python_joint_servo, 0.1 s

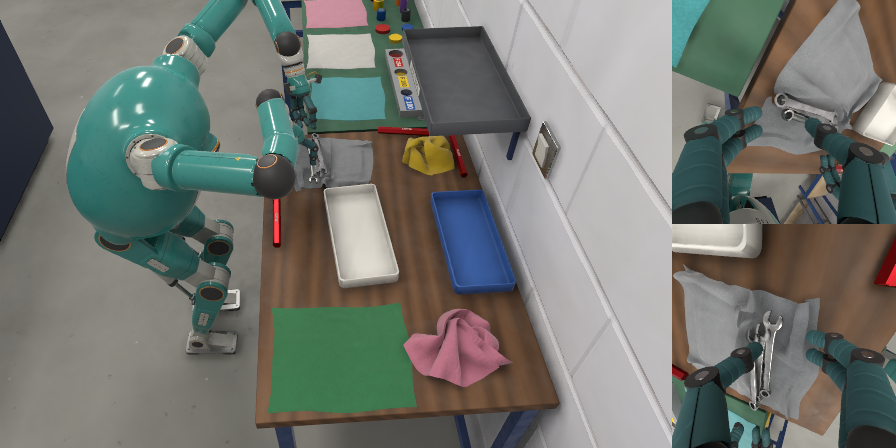R joints 123 60 -77 132 86 -84 -94, 419 -67 49, 28 7 -96, -93 -24 -29, 48, tips 0 -32 145, 12 32 146, -12 32 147. L joints 140 83 -105 131 -78 48 13, 442 111 64, 20 -40 -90, 45 -78 44, 47, tips 0 32 145, 12 -32 147, -12 -32 147. Torso joints 367. Base. Camera 460 -1210 1045, 3 68 -74, 100 -6 -1
right.servo_j([2.146, 1.048, -1.342, 2.305, 1.494, -1.457, -1.635])
right.gripper.move(0.048)
right.move_thumb(0.000, -0.032, 0.145)
right.move_index(0.012, 0.032, 0.146)
right.move_middle(-0.012, 0.032, 0.147)
left.servo_j([2.449, 1.449, -1.834, 2.289, -1.368, 0.839, 0.225])
left.gripper.move(0.047)
left.move_thumb(0.000, 0.032, 0.145)
left.move_index(0.012, -0.032, 0.147)
left.move_middle(-0.012, -0.032, 0.147)
torso.move(0.367)
base.move(0.000, 0.000, 0.000)

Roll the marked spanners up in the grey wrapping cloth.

right.servo_j([2.170, 1.074, -1.365, 2.302, 1.515, -1.432, -1.666])
right.gripper.move(0.043)
right.move_thumb(0.000, -0.028, 0.145)
right.move_index(0.012, 0.029, 0.146)
right.move_middle(-0.012, 0.029, 0.147)
left.servo_j([2.429, 1.455, -1.818, 2.229, -1.242, 0.853, -0.054])
left.gripper.move(0.046)
left.move_thumb(0.000, 0.032, 0.146)
left.move_index(0.012, -0.031, 0.147)
left.move_middle(-0.012, -0.031, 0.147)
torso.move(0.365)
